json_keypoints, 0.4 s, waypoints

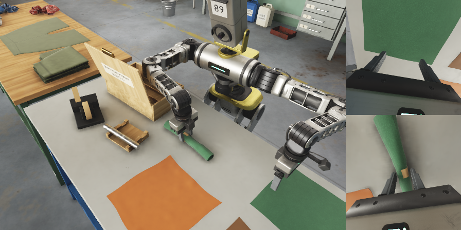R 424 71 28, -16 2 -99, -98 11 16, 38. L 390 464 64, 0 0 -100, 99 -11 0, 90. Base. Camera 1009 524 780, -56 -51 -66, -67 74 0
{"right": {"points": [443.9, 69.0, 146.1, 452.8, 67.7, 22.9, 395.9, 74.3, 32.4]}, "left": {"points": [390.2, 463.7, 183.8, 444.6, 457.5, 63.8, 335.7, 470.1, 63.9]}, "base": [0.0, 0.0, 0.000]}

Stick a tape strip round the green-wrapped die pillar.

{"right": {"points": [423.4, 73.0, 164.5, 442.5, 70.5, 43.0, 389.3, 76.7, 46.4]}, "left": {"points": [390.2, 463.8, 183.9, 444.6, 457.6, 63.9, 335.7, 470.2, 63.9]}}
